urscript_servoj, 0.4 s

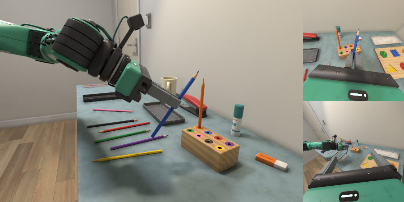R joints 17 37 42 114 -86 91 -25, 507 -474 1104, 73 65 -22, 65 -75 -7, 110. L joints 75 2 -84 81 20 -71 -110, 729 -154 933, 83 -19 -53, -26 -96 -6, 7. Torso joints 574. Camera 552 -484 1050, 34 89 -30, 93 -36 0
servoj([0.3010, 0.6510, 0.7264, 1.9864, -1.5021, 1.5845, -0.4283]) # right
rq_move(0) # right
servoj([1.3126, 0.0384, -1.4740, 1.4201, 0.3419, -1.2305, -1.9145]) # left
rq_move(239) # left
set_torso([0.574])

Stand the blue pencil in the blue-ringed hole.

servoj([1.2346, 0.0447, -1.5218, 1.2523, -0.2714, -0.9761, -1.5556]) # left
rq_move(255) # left
